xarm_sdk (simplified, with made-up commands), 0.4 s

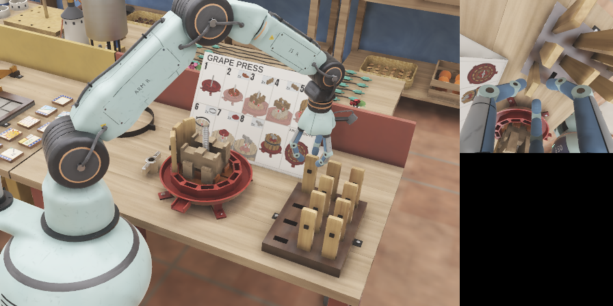R 435 -374 157, 0 1 -100, -100 0 0, 38, tips 0 -27 147, 23 14 147, -23 14 147. Base. Camera -660 -647 946, 74 35 -58, 44 -90 2
arm.set_servo_cartesian([435.3, -374.0, 157.1, 179.7, 0.5, -90.1])
arm.set_gripper_position(228)
arm.move_thumb(0.0, -27.2, 146.7)
arm.move_index(23.2, 13.7, 146.6)
arm.move_middle(-23.3, 13.7, 146.8)
base.move(0.0, 0.0, 0.0)

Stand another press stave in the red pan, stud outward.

arm.set_servo_cartesian([435.3, -374.1, 146.1, 179.9, 0.0, -90.1])
arm.move_thumb(0.0, -27.1, 146.7)
arm.move_index(23.5, 13.8, 146.1)
arm.move_middle(-22.8, 13.7, 146.5)
base.move(-0.1, 0.1, 0.0)
